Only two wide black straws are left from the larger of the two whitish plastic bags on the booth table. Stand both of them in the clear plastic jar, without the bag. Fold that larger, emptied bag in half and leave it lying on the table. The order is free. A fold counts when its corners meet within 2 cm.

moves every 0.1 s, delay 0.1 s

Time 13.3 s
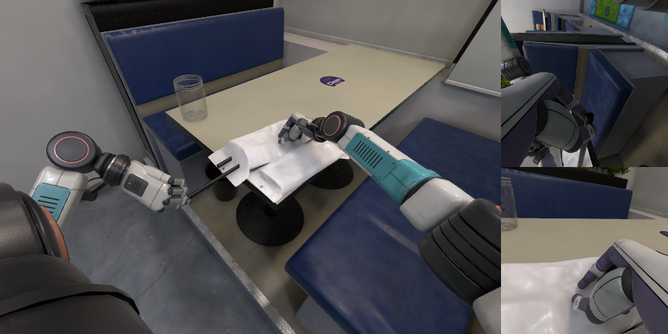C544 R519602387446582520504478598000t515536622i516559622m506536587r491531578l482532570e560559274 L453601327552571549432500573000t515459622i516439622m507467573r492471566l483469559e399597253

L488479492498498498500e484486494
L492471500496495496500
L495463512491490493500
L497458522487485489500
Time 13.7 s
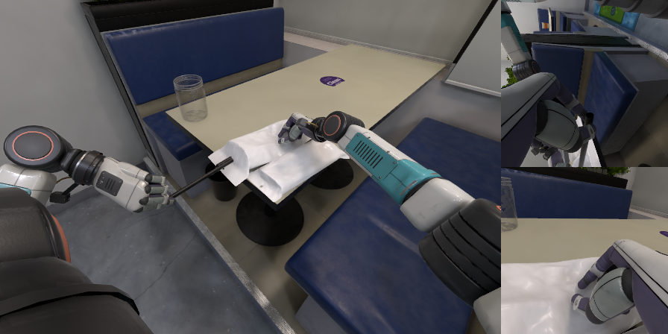C543 R519601387446582520504478598000t515536622i516559622m506536587r491531578l482532570e560559274 L446589323551571548427506569000t515459622i516439622m507467573r492471566l483469559e391591252

L498456529484482487500
L499455532483480485500
L499454533482478484500e498496528
Rt496492502 L498454533482478484500
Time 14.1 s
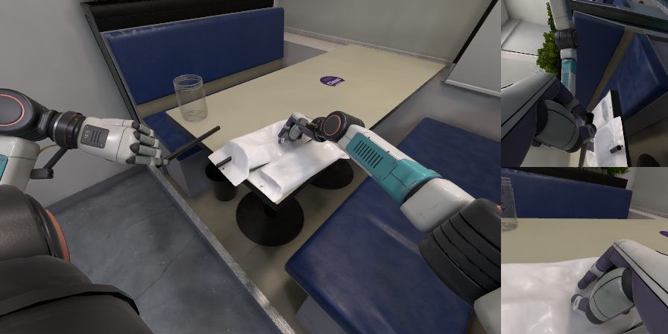C543 R519601387446582520504478597000t515535622i516559622m506536587r491531578l482532570e560559274 L446572334552572545417532546000t515459622i516439622m507467573r492471566l483469559e389588262

L498454533482478484500
L499454533482478485500
L499455533482478485500
Rt496493502 L498456533482478484500
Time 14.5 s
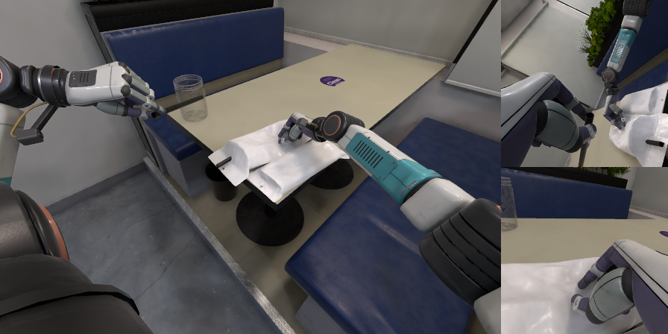C543 R519601387446582520504478597000t515535622i516559622m506536587r491531578l482532570e560559274 L445550350555573542420560500000t515459622i516439622m507467573r492471566l483469559e385581276

L498462536482478484500
Rt496493501 L498469539483478485500e487474514
L498476541483477485500
L497482543482477485500
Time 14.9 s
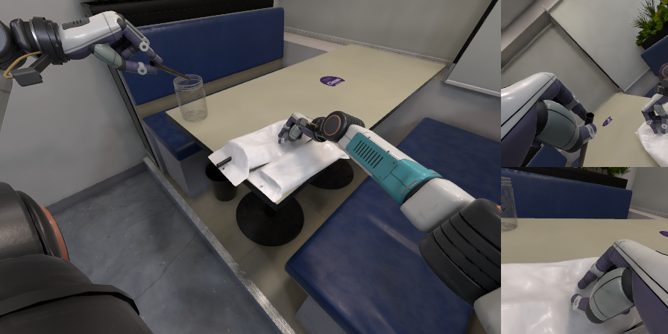C543 R519601387446582520504478598000t515535622i516559622m506536587r491531578l482532570e560559274 L445534366558571540442570458000t515459622i516439622m507467573r492471566l483469559e380570283

Rt496494501 L497486545482478484500
L498488546482478485500
L498488545482477485500
L498487545482477485500
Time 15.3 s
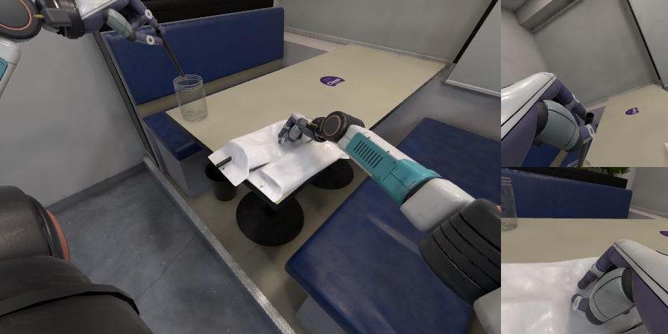C543 R519601387446582520504478598000t515535622i516559622m506536587r491531578l482532570e560559274 L444527385561569539477563426000t515459622i516439622m507467573r492471566l483469559e378557292

L497488546482477485500
Rt496495502 L497488545483478486500
L497489542483479487500
L497490538485481488500
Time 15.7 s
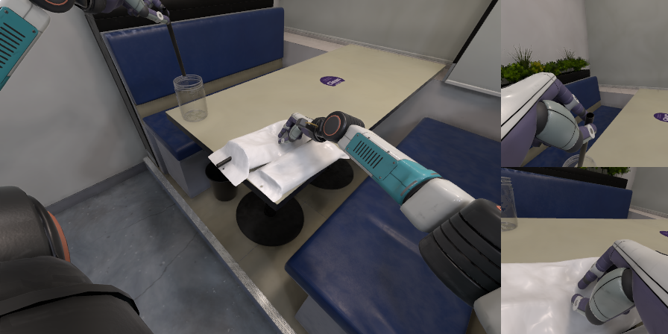C543 R519601387446582520504478598000t515535622i516559622m506536587r491531578l482532570e560559274 L444521405563566541516541410000t515459622i516439622m507467573r492471566l483469559e380542305

L498493528489485491500
Rt496495501 L498497518493490495500
L498499509497495498500
Rt496496501
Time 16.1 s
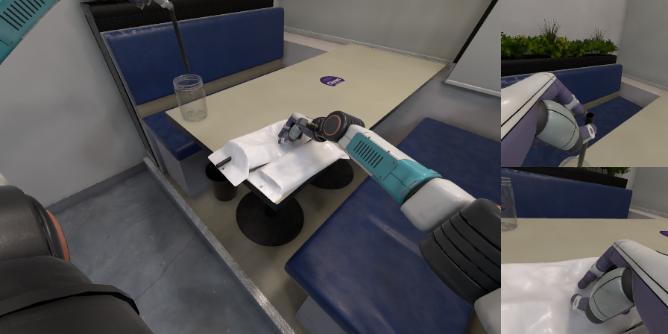C544 R519601387446582520504478598000t515535622i516559622m506536587r491531578l482532570e560559274 L443518415563564543536525410000t515459622i516439622m507467573r492471566l483469559e383534310

L500501500
L502501500
Rt497496501
hold
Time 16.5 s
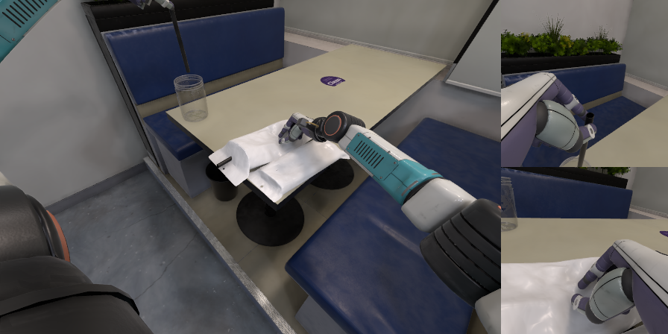C543 R520601387446582520504478598000t515536622i516559622m506536587r491531578l482532570e560559274 L443518416563564543537524410000t515459622i516439622m507467573r492471566l483469559e383533311

L500501500
L498507500
L496515500
L495526501
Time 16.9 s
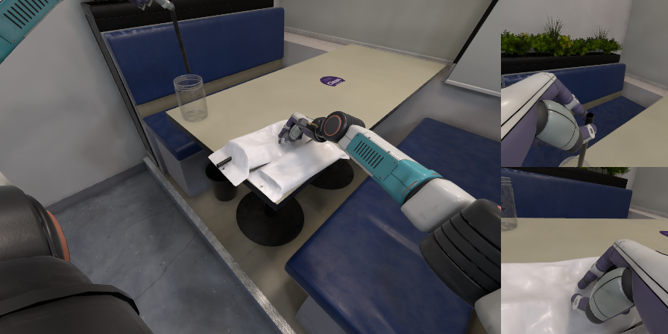C543 R519601387446582520504478598000t515536622i516559622m506536587r491531578l482532570e560559274 L443520416563564543537524410000t515459622i516439622m507467573r492471566l483469559e383535310

L495535502
L497542504e495511491
L499546506
L500546507
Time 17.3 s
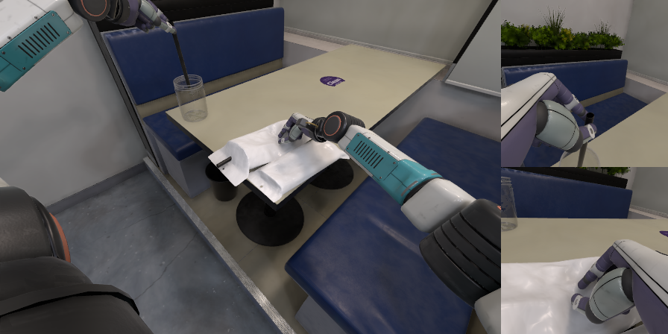C543 R519601387446582520504478598000t515536622i516559622m506536587r491531578l482532570e560559274 L441534417563564543537524410000t515459622i516439622m507467573r492471566l483469559e381539307

Rt496496500 L500543506
L500535504
Rt496497500 L500525502
L499515500
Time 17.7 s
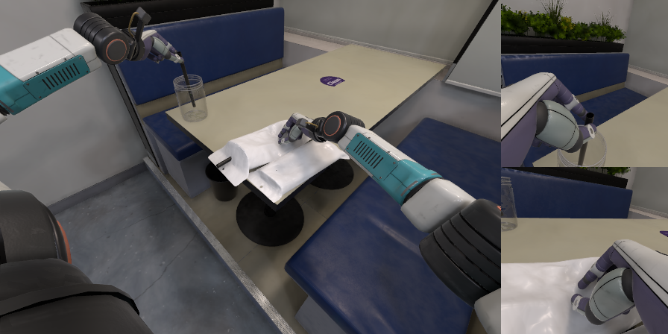C544 R519602387446582520504478598000t516535622i516559622m506536587r491531578l482532570e560559274 L441552419563564543537524410000t515459622i516439622m507467573r492471566l483469559e380542305

R500502499 L499509500t501495498i501504499r500500499l501500500
L500504500499500500500t500498500i500501500l501500500
Rt496496502 L500501500t500501500i500499500r499500500l500500501
R500502500 Lr499500500l500500501
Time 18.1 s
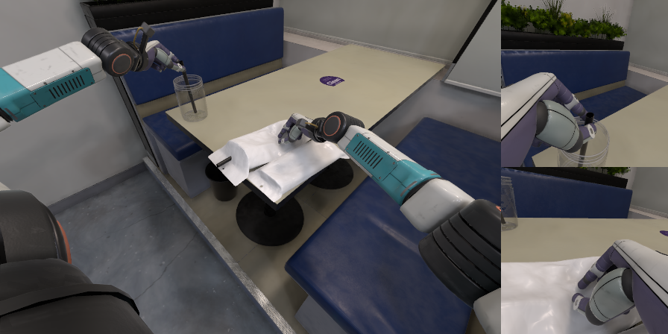C544 R519602387446582520504478598000t515536621i516559622m506536587r491531578l482532570e560559274 L441557419563564543537524410000t515459622i516438622m507467573r492471566l483469558e380543305

Lt500501500r499500500
Lt500501500i500499500r500500499
Lt500503499i499497500l501500500
Rt497498501 Lt500510499i499493500m500500504r500500503l501500504
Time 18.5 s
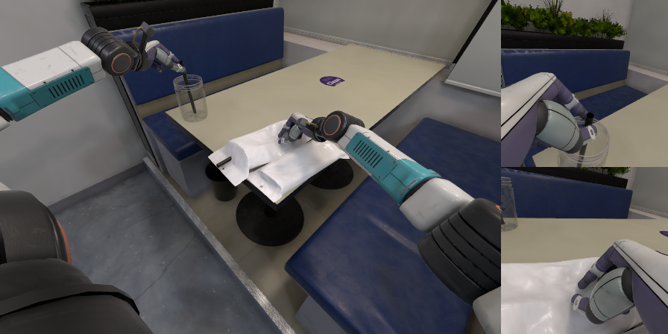C543 R519601387446582520504478598000t515536622i516559622m506536587r491531578l482532570e560559275 L441557419563565543537523410000t515461622i516437622m507467573r491471567l482469559e380543305

Lt500513500i499491501m500500506l500499505
Lt500512500m500499505l500499508
Lm500499507r500499503l500499505
Li500501500m500499506r500499503l500499504
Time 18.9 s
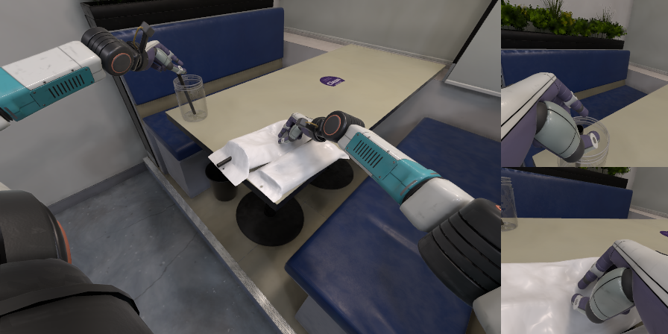C543 R519601387446582520504478598000t515536622i516559622m506536587r491531578l482532570e560559275 L441557419563565543537523410010t515473622i515428623m507467578r491471570l482469563e380543305

Rt497497500 Lm500499506r500499503
Lr500499503l500499502
Lm500499503r500499503l500499502
R500503499 Lm499498503r500499503
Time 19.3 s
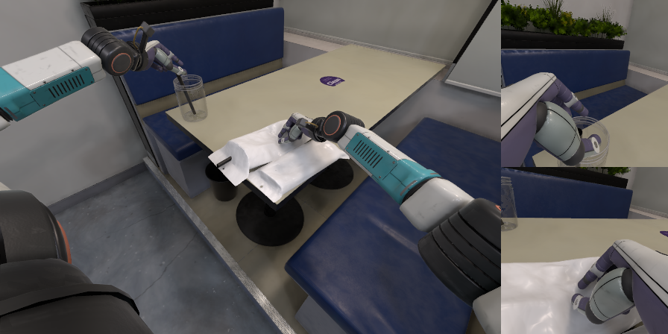C543 R519601387446582520504478598000t515536622i516559622m506536587r491531578l482532570e560559275 L441557419563565543537523410013t515476622i515429623m507465585r492470575l481468567e380543305

Lr500499503l501500504
hold
Rt497497501
Ll500500501
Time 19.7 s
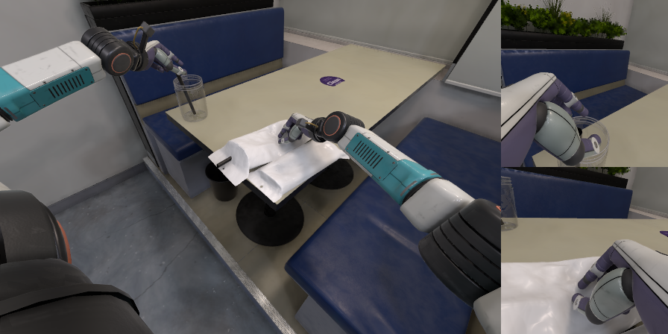C543 R519602387446582520504478598000t515536621i516559622m506536587r491531578l482532570e560559274 L441557419563565543537523410014t515476622i515429623m506464587r492468579l482468571e380543305

hold
hold
L498494499t500499500i500501500
L495487497
L491478494e497500495
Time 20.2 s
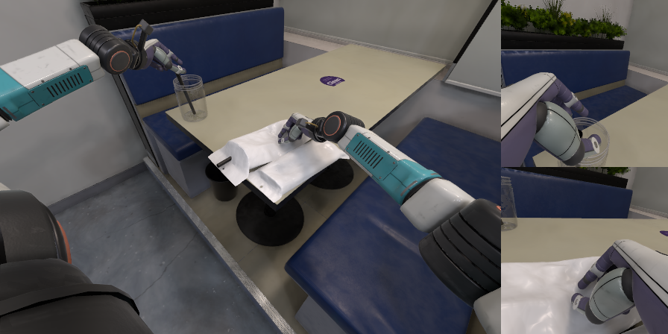C544 R519602387446582520504478598000t515536622i516559622m506536587r491531578l482532570e560559274 L441555419563565543537523410014t515475622i515429623m506464587r492468579l482468571e380543305

L489471492i500503500
L492470489502502502500i500504500
L494476487505506504500t500495499i501508499m501501498r500501498l501500499
L500489484509511507500t500499500i500501500m501500500r500500499l501500500
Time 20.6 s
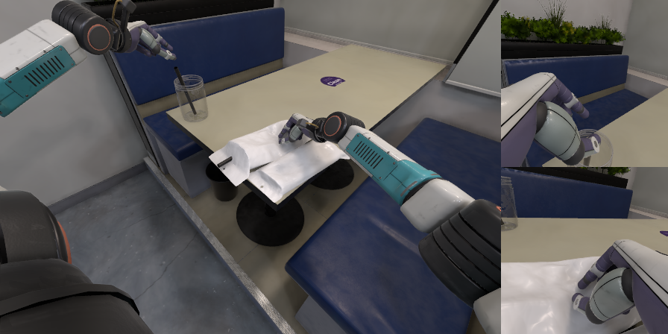C543 R520602387446582520504478598000t515537621i516559622m506536587r491531578l482532570e560559274 L437544415563565543534526410012t515475622i515433623m506464587r492468579l482468571e379544302

L506503480513515511500t500501500i500501500
L511513478516518513500t500498500i500503500m500500499r500500498l500500499
L513518477517520514500t500500501i500499500m499500500r499500500l500500501
Rt497496502 L513520477517521515500t500498500
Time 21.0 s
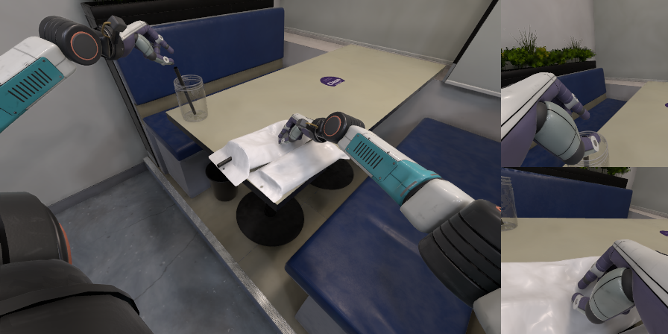C543 R520602387446582520504478598000t515537621i516559622m506536587r491531578l482532570e560559274 L440546406562567541507548413008t515473621i515436622m507464586r492469578l482468570e377551296

L513520477517521515500m500500501
L513521477518521515500e507531490
Rt497495501 L515521477518521515500r500500499e512538493
L516520476518522515500
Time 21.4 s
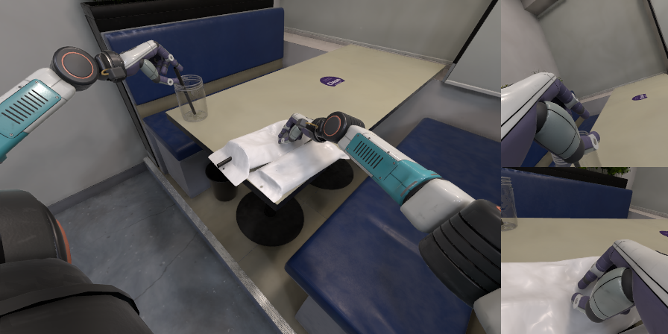C543 R520601387446582520504478598000t515537622i516559622m506536587r491531578l482532570e560559274 L446556394559570541465568435008t515472622i515434623m506464587r491469579l482468571e378563289

L516520476518522516500
Rt496495501 L515521476519522516500
L514521476518522516500
Rt496495501 L514521476518522516500
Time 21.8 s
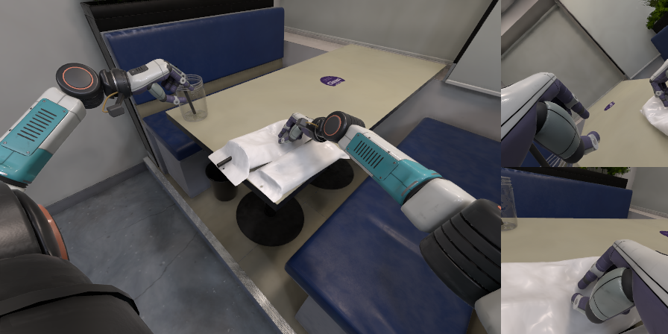C544 R519601387446582520504478598000t515536622i516559622m506536587r491531578l482532570e560559274 L451564385557571542437570467008t515471621i515434623m506464587r491468578l482468571e383572287

Rt496495501 L514521476518522516500e505506501
L514520476518522515500e503503501
L515520476518522515500e502501501
L514521476518521516500
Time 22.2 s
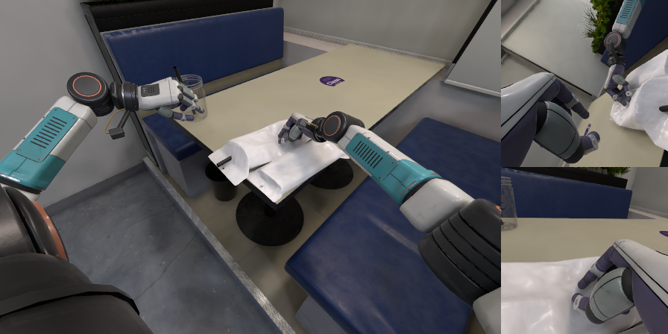C543 R519602387446582520504478598000t515536622i516559622m506536587r491531578l482532570e560559274 L458573374554572544418556509008t515471621i515434623m506464587r491468578l482468571e386577287

L513521476517521516500
L514521477517521515500
L514521477517521515500
R500503499 L514519477517520515500
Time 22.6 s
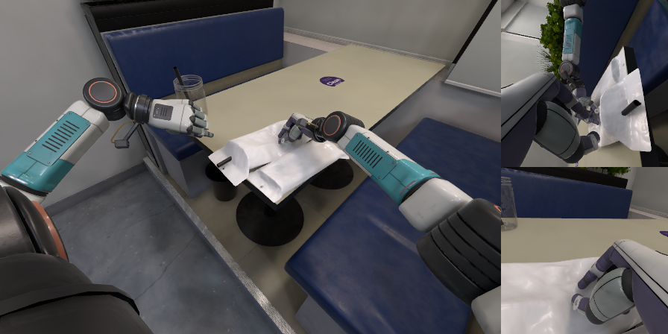C543 R519602387446582520504478598000t515536622i516559622m506536587r491531578l482532570e560559275 L464583364552572547417529548008t515471621i515434623m506464587r491468578l482468571e386577288

L512517479515518513500e495492503
L509514485511514510500
L506509490507509507500
L503504495504505503500
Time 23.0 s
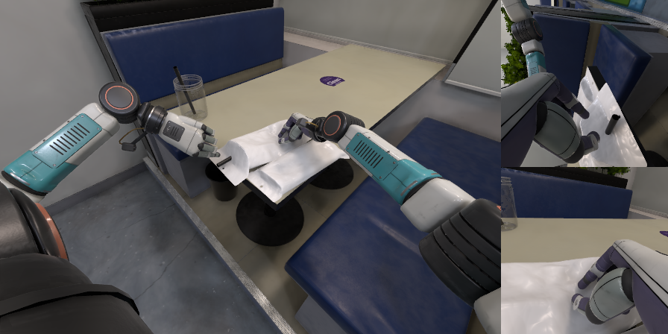C543 R519601387446582520504478598000t515536622i516559622m506536587r491531578l482532570e560559274 L468589356551571549429502570008t515471621i515434623m506464587r491468578l482468571e384574289

Rt497496501
hold
hold
L502504502
L505509504
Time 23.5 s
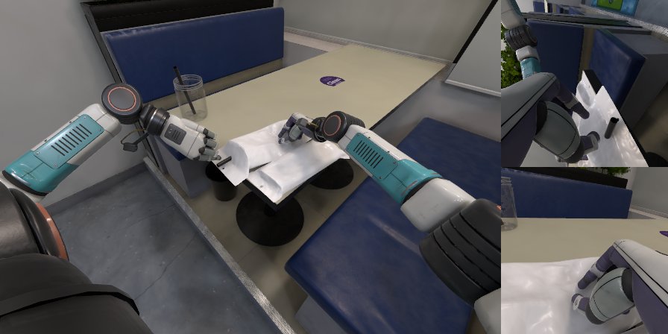C543 R519601387446582520504478598000t515536622i516559622m506536587r491531578l482532570e560559274 L469590355551570549431500572008t515471621i515434623m506464587r491468578l482468571e384574289

L507515507
L507518508
L506517506500499500500
L504514504
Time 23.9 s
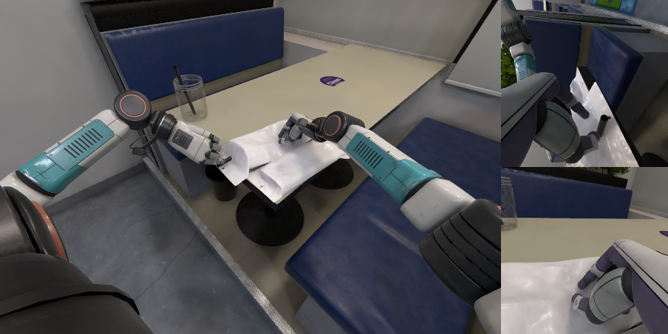C543 R519601387446582520504478598000t515536622i516559622m506536587r491531578l482532570e560559274 L471596358551570549431500572008t515471621i515434623m506464587r491468578l482468571e386575291

L503510502
L502506502
hold
L500501500
